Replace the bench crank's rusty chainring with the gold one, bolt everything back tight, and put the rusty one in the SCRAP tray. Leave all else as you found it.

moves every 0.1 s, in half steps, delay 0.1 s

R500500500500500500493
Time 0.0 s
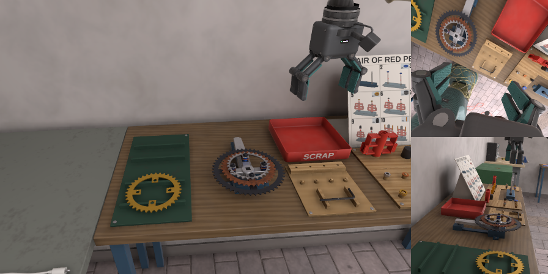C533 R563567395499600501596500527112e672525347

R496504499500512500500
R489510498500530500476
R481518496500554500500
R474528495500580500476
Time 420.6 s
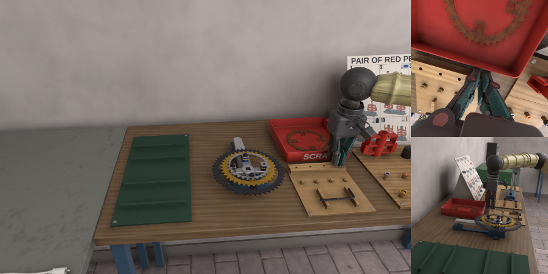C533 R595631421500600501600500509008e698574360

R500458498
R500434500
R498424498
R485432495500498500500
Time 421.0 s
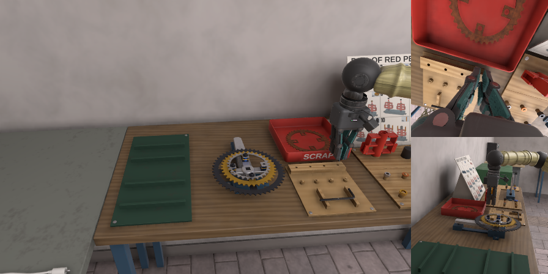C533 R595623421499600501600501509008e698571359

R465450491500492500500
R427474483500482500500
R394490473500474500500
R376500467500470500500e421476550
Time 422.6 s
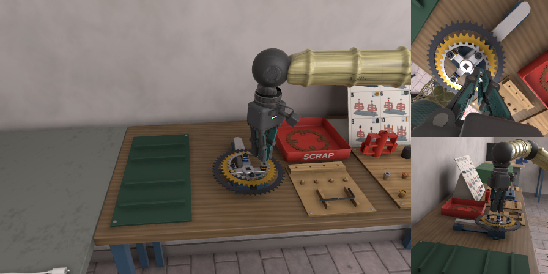C533 R534614405498600501583501556008e653556380

R500504500
R498506500500498498500
R498508500
R500508500500500500500
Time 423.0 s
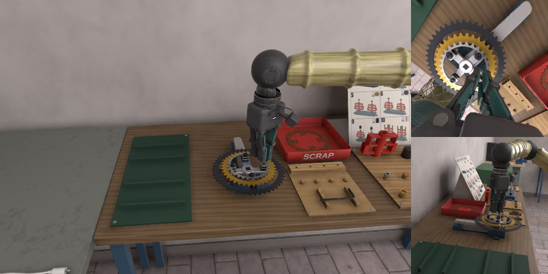C533 R534615405499600501582500557008e652556380

R502508498
R500508500
hold
hold
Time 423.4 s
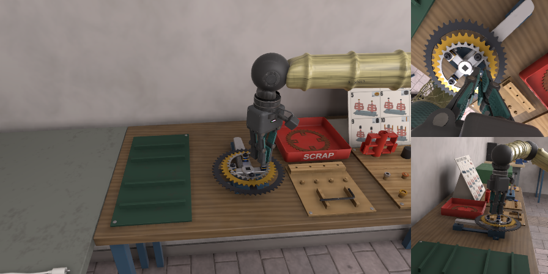C533 R534617405499600501582500557008e652557380

R500500500
hold
R500500500500508500500
R505502503500546500500
R509502504500586500500
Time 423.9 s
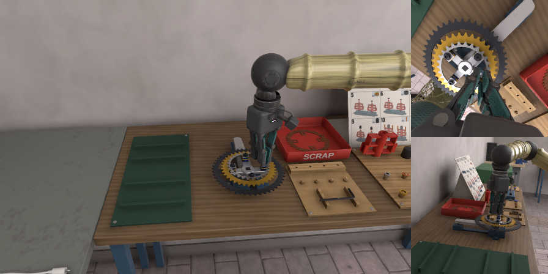C533 R534617405499600501584501555008e652557380

R513502501500604500500
R512502499500604500500
R512502498500604498500
R511502496500604498500
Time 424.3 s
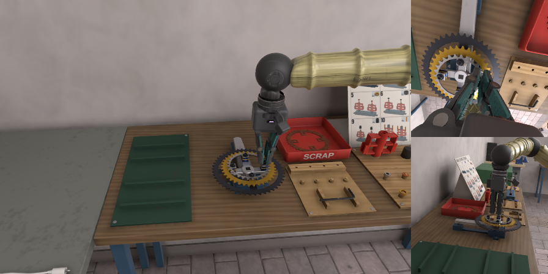C533 R537617406498600501599502487008e654551377

R511502494500604500500
R508502490500604500500
R506502489500604498500
R504502489500604498500
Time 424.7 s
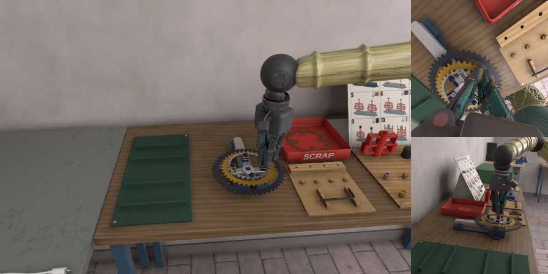C533 R539617404499600501560502420008e655543372

R501502487498606500500
R499502488500604500500
R496502489500604500500
R494502489500608500500
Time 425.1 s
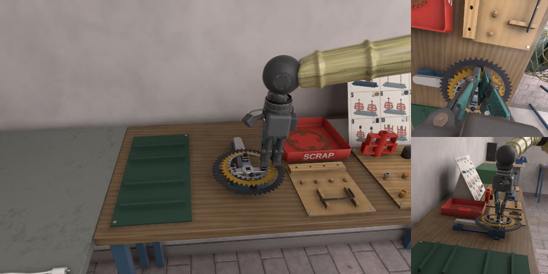C533 R540617402499600501486501401008e652533366

R492502490500610500500
R488502492498610500500
R487502495498610500500
R485502497500610500500
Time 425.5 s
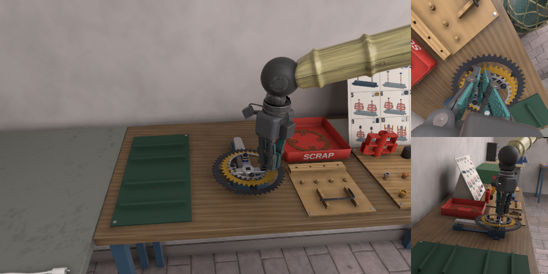C533 R538617399499600501418500443008e646522358

R485502499500610500500
R486502501500610500500
R487502505500610500500
R487502507500608498500
